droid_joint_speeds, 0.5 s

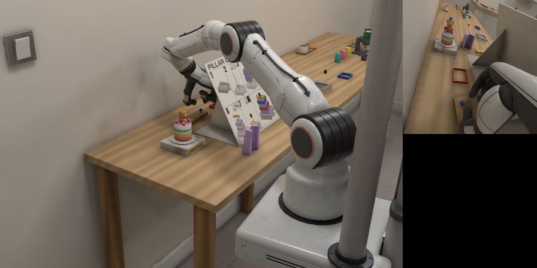R joints 31 60 52 -64 77 96, 662 -529 54, 18 -13 -97, -59 -80 0, 14, tips 24 39 155, 25 88 157, 9 62 106, -14 57 94, -30 55 84. Torso joints 494. Base. Camera -162 971 744, 43 -79 -43, -88 -48 0

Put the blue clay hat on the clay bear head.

[0.03, 0.02, -0.01, 0.01, -0.02, -0.06, 0.93, 0.000, 0.002, -0.002, 0.000, -0.004, -0.002, 0.000, 0.000, 0.000, 0.000, 0.000, 0.000, 0.000, 0.000, 0.000, 0.000, 0.000, 0.000, 0.000]
